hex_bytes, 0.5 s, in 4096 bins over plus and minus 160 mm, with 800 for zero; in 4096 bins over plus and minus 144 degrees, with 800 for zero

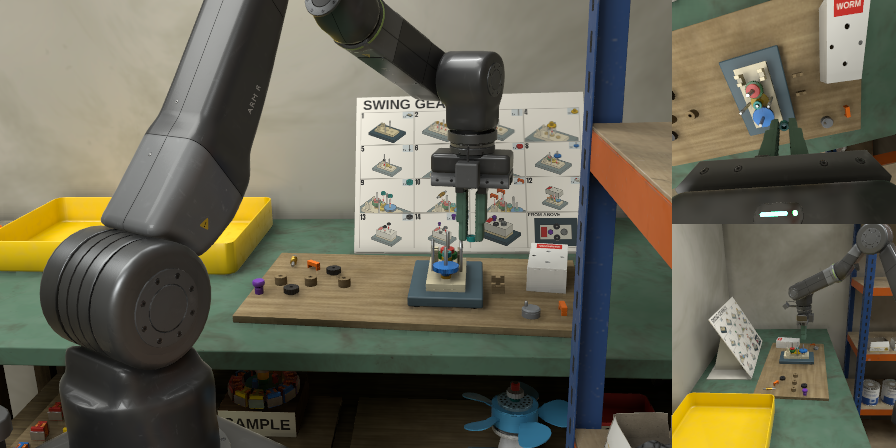R 185 351 1069, 0 100 0, 94 0 -34, 13. Base. Camera 467, -1 30 96, 100 4 0

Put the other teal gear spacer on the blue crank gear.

7ED6578048037FB78BFFF800800800
